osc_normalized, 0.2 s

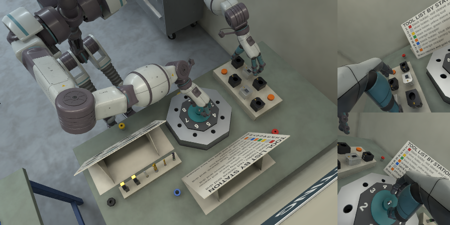R 693 176 131, -1 0 -100, 100 4 -1, 41, tips 21 29 153, 34 90 154, 9 90 154. L 718 488 192, 1 -1 -100, -100 0 -1, 119, tips 21 14 152, 30 -130 154, 6 -130 154. Base. Camera 1031 -276 1164, -37 28 -89, 71 70 -7

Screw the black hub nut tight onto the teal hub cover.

[0.054, -0.147, 0.060, -0.001, -0.003, 0.154, 0.26, 0.000, 0.000, 0.000, 0.000, 0.000, 0.000, 0.000, 0.000, 0.000, 0.000, 0.000, 0.000, 0.000, 0.000, 0.000, -1.00, 0.000, 0.000, 0.000, 0.000, 0.000, 0.000, 0.000, 0.000, 0.000, 0.000, 0.000, 0.000]
